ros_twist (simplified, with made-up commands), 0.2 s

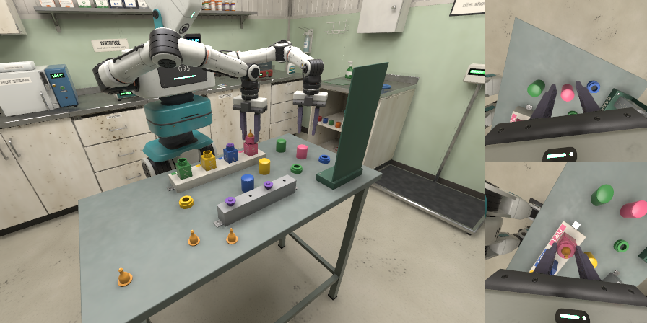R 357 150 108, 0 0 -100, 94 33 0, 46. L 474 375 107, 0 0 -100, 91 42 0, 50. Base. Camera 1004 -438 485, -67 56 -49, 65 76 -3

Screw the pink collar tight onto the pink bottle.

right_twist: {linear: {x: -0.001, y: 0.003, z: -0.002}, angular: {x: -0.01, y: -0.04, z: -0.24}}
right_gripper: {position: 0.058}
left_twist: {linear: {x: 0.000, y: 0.000, z: 0.000}, angular: {x: 0.00, y: 0.00, z: 0.00}}
left_gripper: {position: 0.050}
cmd_vel: {linear: {x: 0.000, y: 0.000}, angular: {z: 0.00}}
